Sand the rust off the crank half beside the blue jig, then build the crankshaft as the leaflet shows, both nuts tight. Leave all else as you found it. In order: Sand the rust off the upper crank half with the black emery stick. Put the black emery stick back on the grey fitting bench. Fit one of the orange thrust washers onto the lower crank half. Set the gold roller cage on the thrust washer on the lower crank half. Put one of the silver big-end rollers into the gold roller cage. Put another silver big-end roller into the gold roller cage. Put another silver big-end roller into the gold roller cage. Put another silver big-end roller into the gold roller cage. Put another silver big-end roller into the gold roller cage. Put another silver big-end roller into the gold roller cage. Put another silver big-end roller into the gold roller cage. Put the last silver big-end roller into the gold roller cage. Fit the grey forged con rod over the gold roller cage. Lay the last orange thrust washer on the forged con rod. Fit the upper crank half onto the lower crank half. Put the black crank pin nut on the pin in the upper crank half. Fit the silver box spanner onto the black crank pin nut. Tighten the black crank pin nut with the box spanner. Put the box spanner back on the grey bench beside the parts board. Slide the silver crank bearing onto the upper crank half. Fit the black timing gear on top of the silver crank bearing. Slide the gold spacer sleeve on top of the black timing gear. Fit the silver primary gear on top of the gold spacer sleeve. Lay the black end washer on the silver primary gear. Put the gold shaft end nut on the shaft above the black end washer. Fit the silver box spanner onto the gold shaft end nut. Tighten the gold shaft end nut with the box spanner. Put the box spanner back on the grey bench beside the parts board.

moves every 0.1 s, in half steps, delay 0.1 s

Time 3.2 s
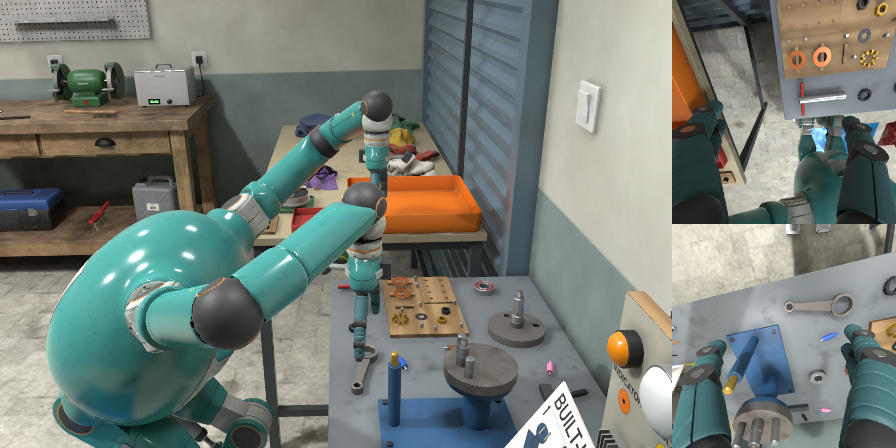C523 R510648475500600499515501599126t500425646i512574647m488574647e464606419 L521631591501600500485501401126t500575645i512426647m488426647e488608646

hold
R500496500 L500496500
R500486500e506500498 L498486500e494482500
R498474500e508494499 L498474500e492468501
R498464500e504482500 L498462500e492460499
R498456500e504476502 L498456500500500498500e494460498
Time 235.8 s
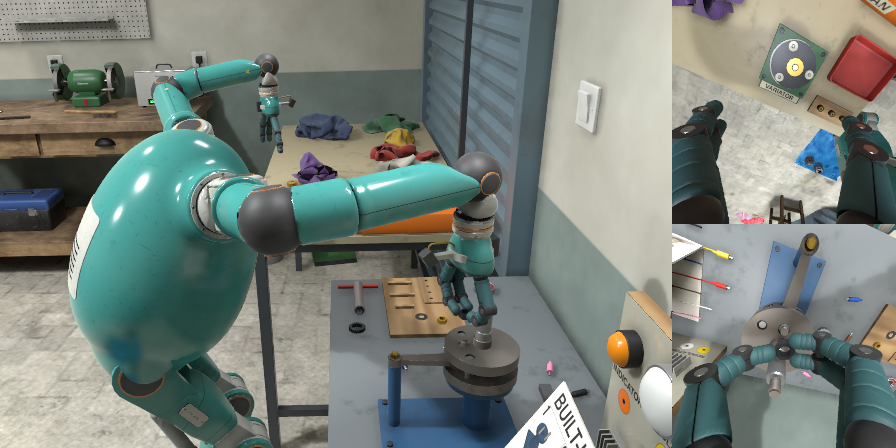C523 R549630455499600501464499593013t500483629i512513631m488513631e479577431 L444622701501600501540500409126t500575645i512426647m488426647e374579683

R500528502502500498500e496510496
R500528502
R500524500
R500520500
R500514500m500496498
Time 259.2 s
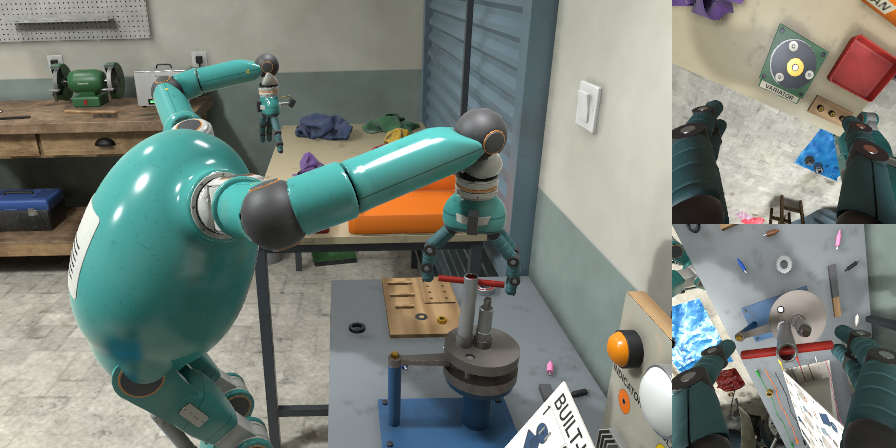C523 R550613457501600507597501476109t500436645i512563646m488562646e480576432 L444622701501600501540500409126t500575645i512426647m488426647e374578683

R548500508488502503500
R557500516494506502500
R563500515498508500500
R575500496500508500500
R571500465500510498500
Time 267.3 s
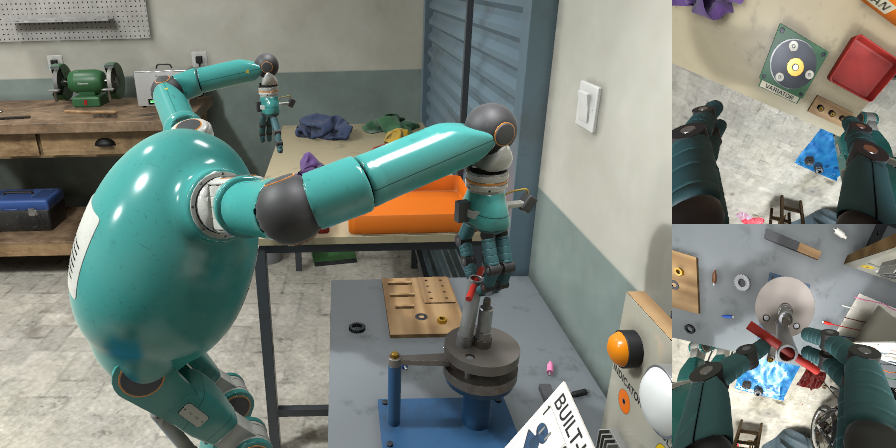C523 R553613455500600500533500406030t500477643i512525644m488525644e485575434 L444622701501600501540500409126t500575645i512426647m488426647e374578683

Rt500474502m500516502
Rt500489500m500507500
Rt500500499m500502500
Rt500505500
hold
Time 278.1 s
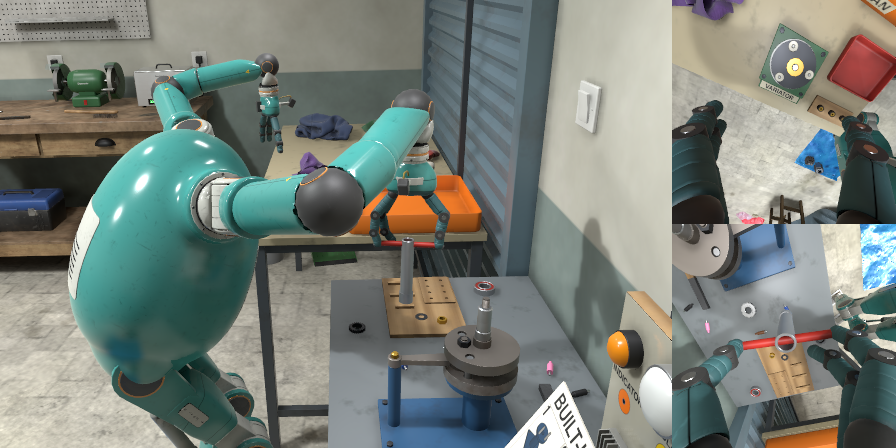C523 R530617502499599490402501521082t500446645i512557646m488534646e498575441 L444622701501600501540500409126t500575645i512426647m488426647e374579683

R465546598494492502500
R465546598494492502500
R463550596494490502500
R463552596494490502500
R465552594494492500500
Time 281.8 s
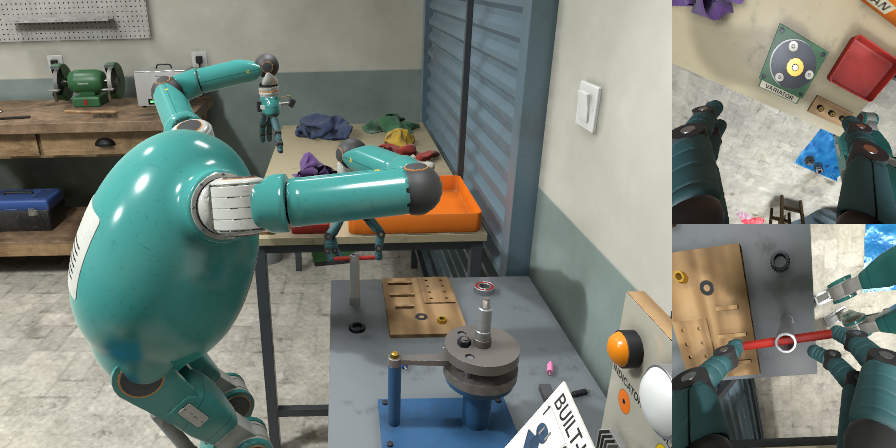C523 R507654565502597477400503503082t500446645i512557646m488534646e535595510 L444622701501600501540500409126t500575645i512426647m488426647e374579683

R493516542514500501500
R493526542516500501500
R495538538518500501500
R498554526518500501500
R499558516518500501500
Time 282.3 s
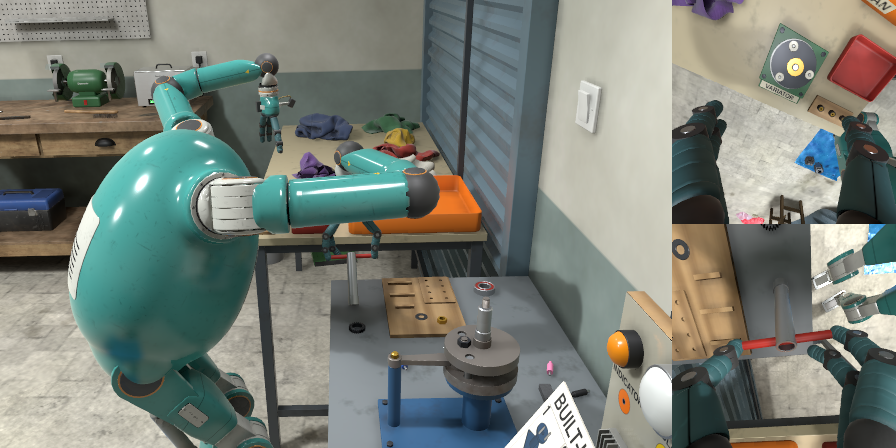C523 R505659576501599488400501503082t500446645i512557646m488534646e535600514 L444622701501600501540500409126t500575645i512426647m488426647e374579683

R500558506514500501500
R500556500510500501500
R500548498
R500538498
R500528500
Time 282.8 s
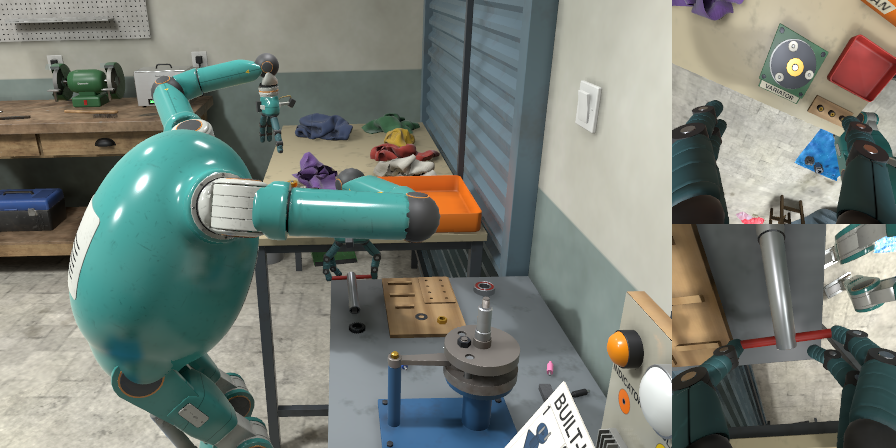C523 R505675578500600499400500503082t500446645i512557646m488534646e535610510 L444622701501600501540500408126t500575645i512426647m488426647e374579683

R500522500
R500514500
R500510500
R500506500502500500500
hold
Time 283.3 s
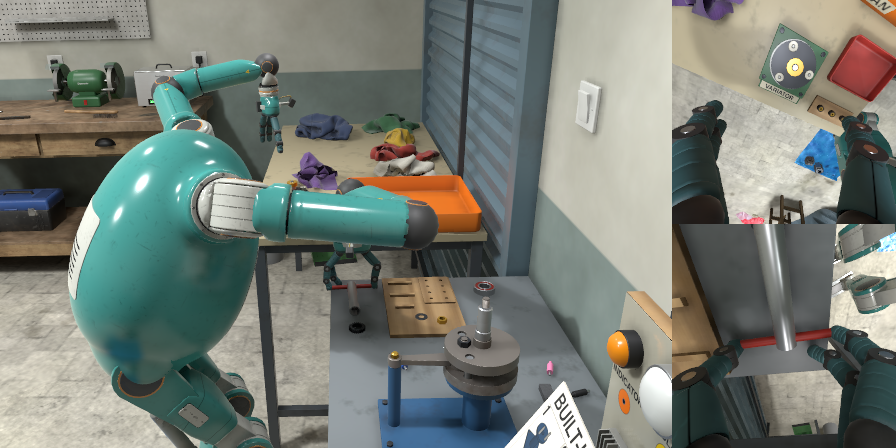C523 R505680578500600499400500503082t500446645i512557646m488534646e535613510 L444622701501600501540500409126t500575645i512426647m488426647e374579683

hold
Rt500508500i500487501
Rt500499500i500500501
Rt500498500i500501500m500502500
Rt500498500i500503500m500503500
Rt500497500i500503500m500505500
Rt500494500i500507500m500513500
Rt500490500i500511500m500526500
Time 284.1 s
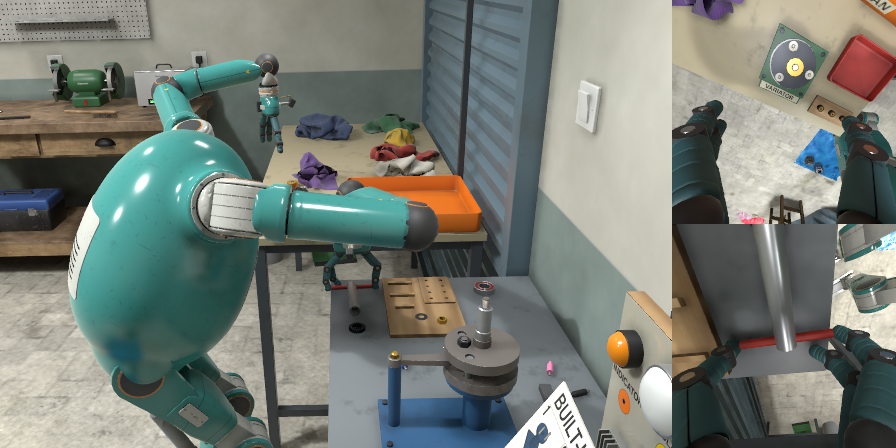C523 R505681578500600500400500503088t500443645i512560646m488537646e534614510 L444622701501600501540500409126t500575645i512426647m488426647e374579683

Rt500494500i500507500
Ri500501500
Ri500495500
Ri500494501
hold
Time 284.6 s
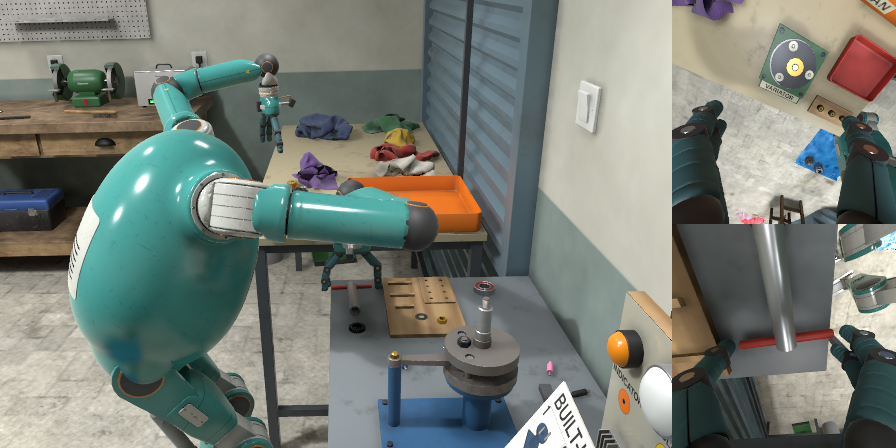C523 R505680578500600500400500503111t500436645i512567646m488562647e534614510 L444622701501600501540500409126t500575645i512426647m488426647e374579683

R500484500
R500456500t500501500
R500452500i500499500
R500474500
Re502488500
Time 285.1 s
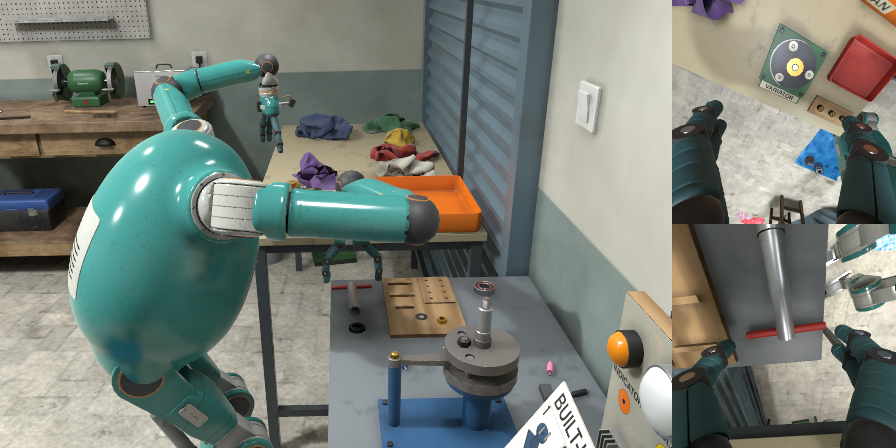C523 R505674578500600500400500503109t500436645i512563647m488562647e535610509 L444622701501600501540500409126t500575645i512426647m488426647e374579683

hold
hold
hold
R526482500t500508500i500492500m500491500
R554466500t500512500i500489500m500488500
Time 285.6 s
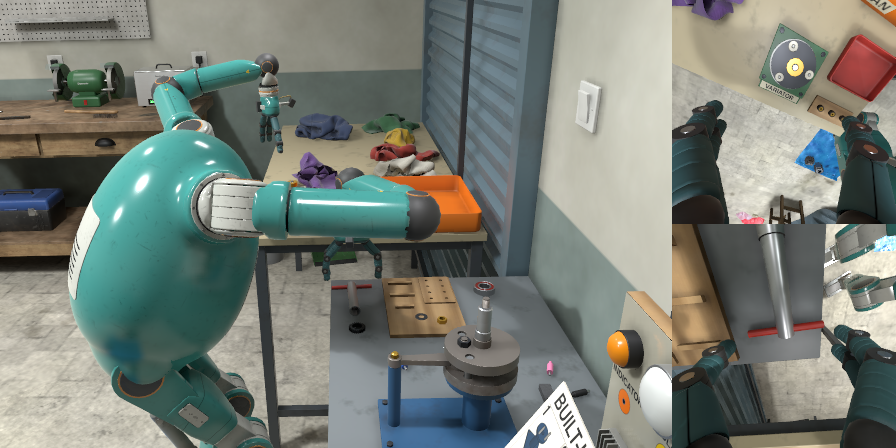C523 R505673578500600500400500503108t500437645i512562647m488562647e535608509 L444622701501600501540500409126t500575645i512426647m488426647e374579683

R586462498500498500500i500489500m500488500
R606468498t500507500i500489500m500488500
R619476497500498500500t500504500i500489500m500489500
R623484497500496500500t500504500i500491500m500495500
R622490499t500506500i500495500m500495500
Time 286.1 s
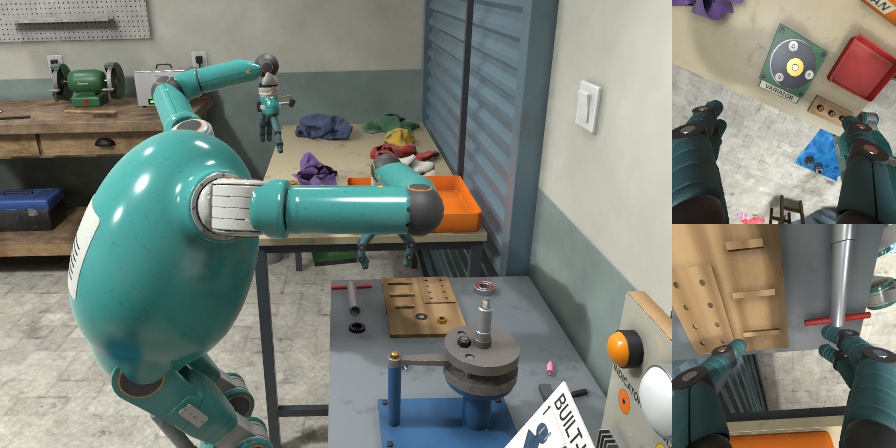C523 R529665577500600500400500501080t500449645i512547647m488546646e536603503 L444622701501600501540500409126t500575645i512426647m488426647e374579683

R623496497500498498500i500500499m500499500
R623500497500498498500t500505500i500494499m500492499
R623504497500496498500t500500501i500499500m500499500
R618506499t500502500i500498500m500498500
R614510498t500503500i500501501m500502501
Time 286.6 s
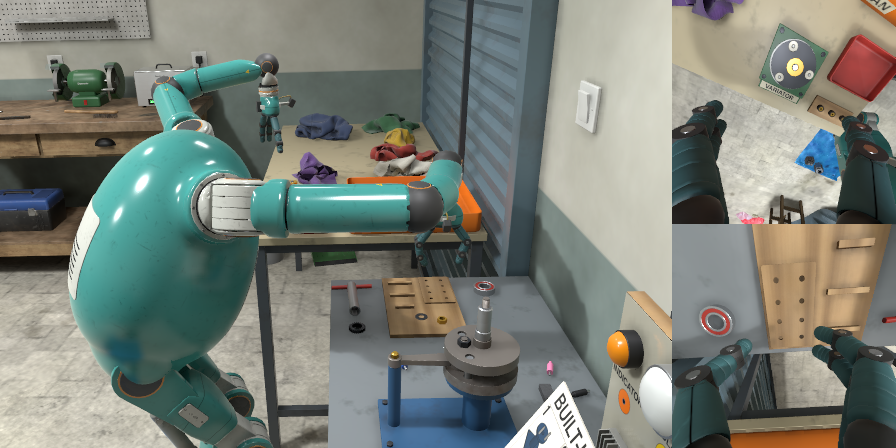C523 R562663576499600500400499499067t500455646i512540646m488539646e536603507 L444622701501600501540500409126t500575645i512426647m488426647e374579683

R594512499500498496500
R570512499t500502500m500501500
R538506501
R514502501
hold
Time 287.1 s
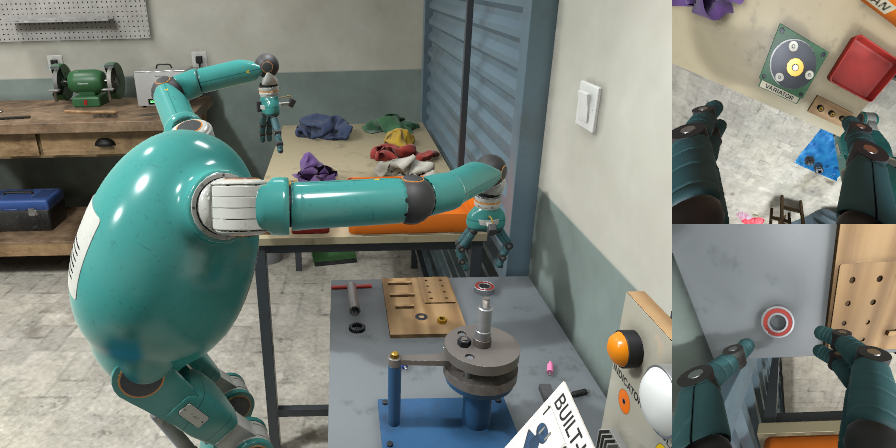C523 R584666576499600500400499497066t500458646i512541647m488541647e534604521 L444622701501600501540500409126t500575645i512426647m488426647e374579683

hold
R502518496
R507536492
R509550491
R509550493
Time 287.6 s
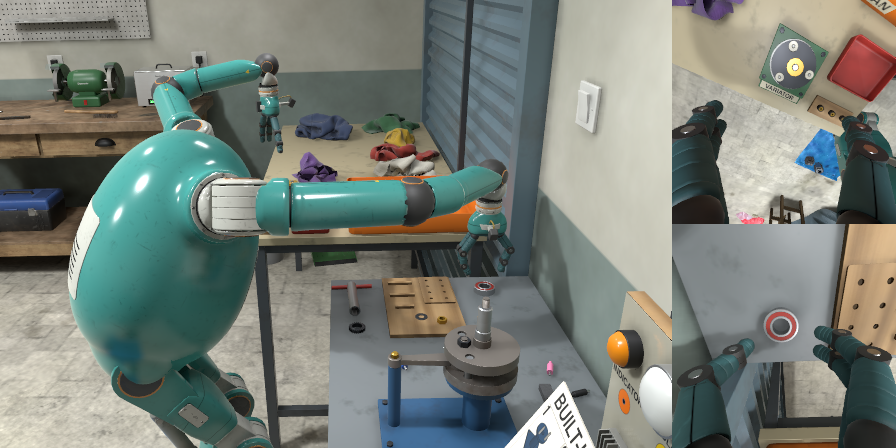C523 R585670575500600500400500497066t500458646i512541647m488541646e534606521 L444622701501600501540500409126t500575645i512426647m488426647e374579683

R504542494
R502530498
R500522500
R500516500
hold
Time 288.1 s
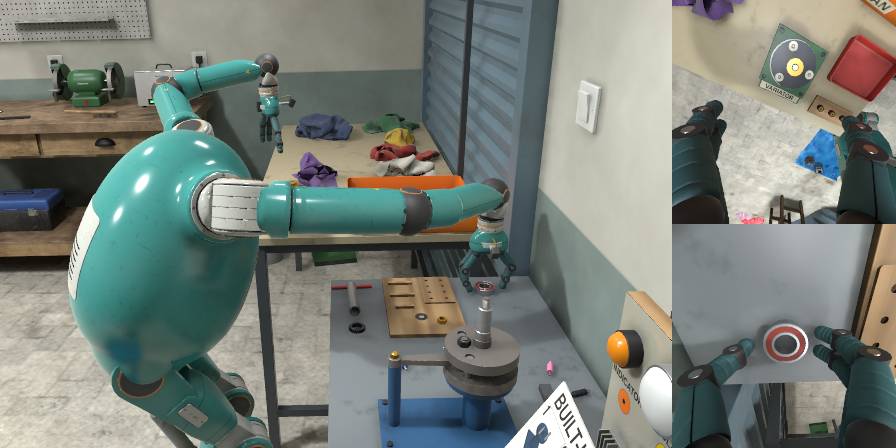C523 R586680574500600500400500497066t500458646i512541647m488541646e533611523 L444622701501600501540500409126t500575645i512426647m488426647e374579683

R500502500
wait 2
Rt500508500i500492500m500492500
Rt500502500i500499500m500499500
Rt500507499i500494499m500494500
Rt500514497i500488498m500489498
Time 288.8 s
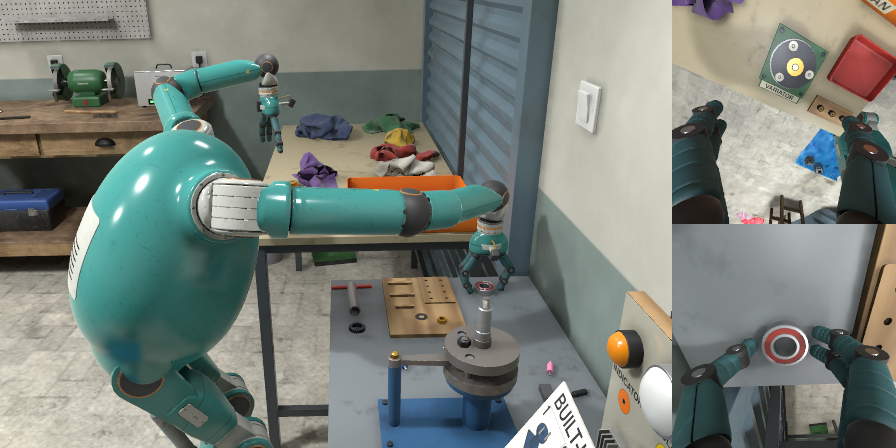C523 R586681574500600500400500497059t500462646i512538647m488537647e533612523 L444622701501600501540500409126t500575645i512426647m488426647e374579683

Rt500519496i500484498m500485498
Rt500517496i500485497m500485497
Rt500516497i500487498m500486498
Ri500487498
Rt500516496
hold
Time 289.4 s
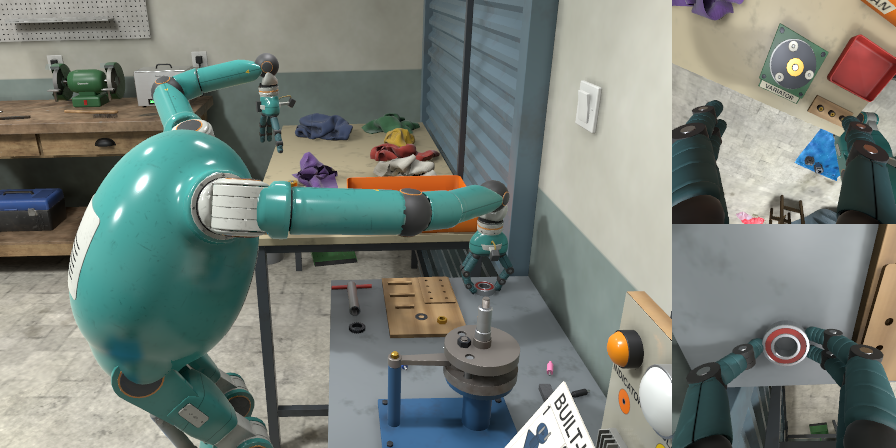C523 R586681574500600500400500497044t500470645i512531646m488531646e533612523 L444622701501600501540500409126t500575645i512426647m488426647e374579683

hold
R500488500
R500472496t500515496i500488497m500488497
R494454475t500514496
R488444451500498500500
R483436429i500489498m500488498
R480432416500496502500
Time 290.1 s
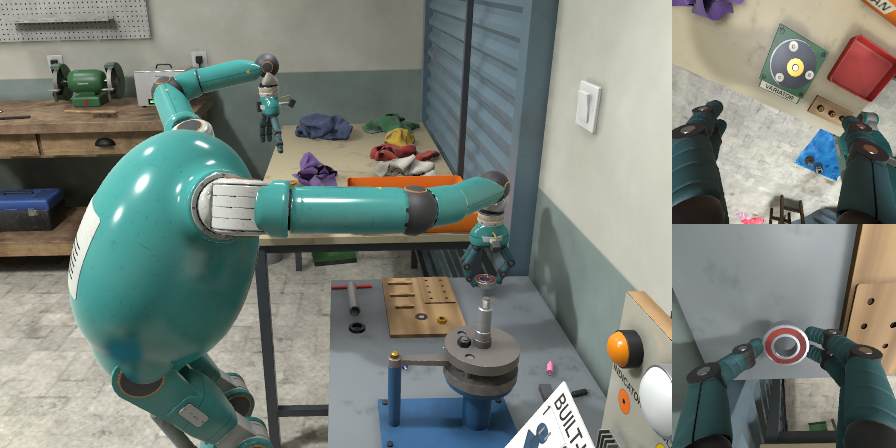C523 R585672568501600500400501497044t500470645i512531646m488531646e535607513 L444622702501600501540500409126t500575645i512426647m488426647e374579683

R479430410500496502500
R477430408500496502500
R477432408500494502500
R477434406500494502500
R477434406500494500500e470456416
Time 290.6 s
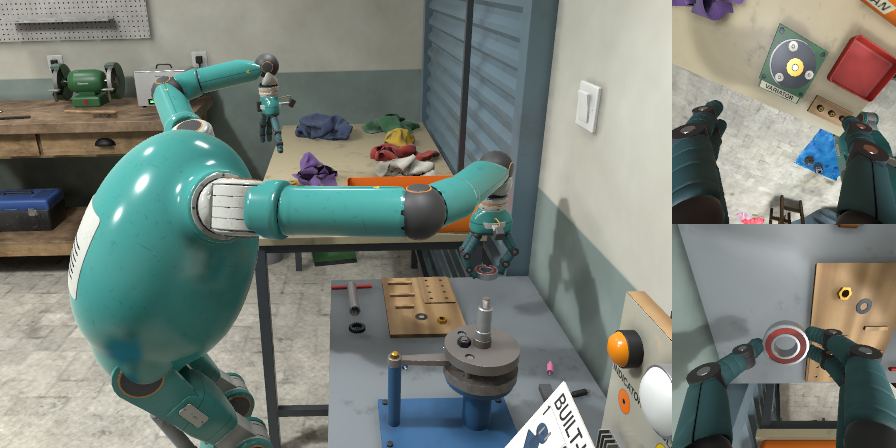C523 R579654544500600500400500493044t500470645i512531646m488531647e533597485 L444622701501600501540500409126t500575645i512426647m488426647e374579683

R477434404500494500500
R477436404
R477440402500496502500t500513497m500489498
R477440402500494502500
R477440402500494502500
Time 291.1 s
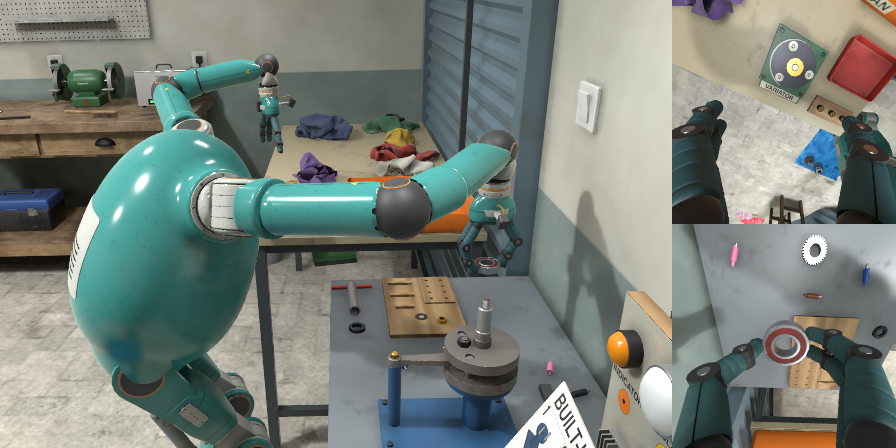C523 R573637518500600500401500488044t500470645i512531646m488531647e523587463 L444622701501600501540500409126t500575645i512426647m488426647e374579683

R477442400500494500500i500490498
R475444400498494500500
R476448398498496500500t500513497
R476452398500496500500
R477460402500496500500
